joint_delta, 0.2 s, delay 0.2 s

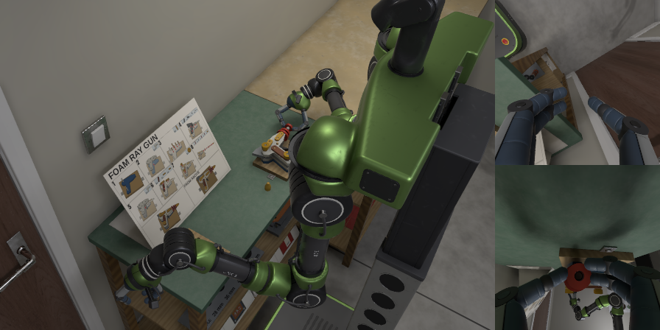R joints 50 17 74 64 -99 143, 448 -415 40, -6 76 -64, -98 -16 -10, 23, tips 0 -20 130, 12 17 129, -12 22 130. L joints 32 -8 131 -14 -71 -156, 420 458 137, 23 11 -97, 55 80 22, 30, tips 0 24 146, 12 -24 146, -12 -23 146. Torso joints 668. Base. Camera -106 829 1281, 34 -59 -73, -85 -53 3

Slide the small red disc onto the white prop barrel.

R496494508501502505482t500504499i500500500m500493497 L500500500500500500501t500500500i500499500m500500500 B500500500
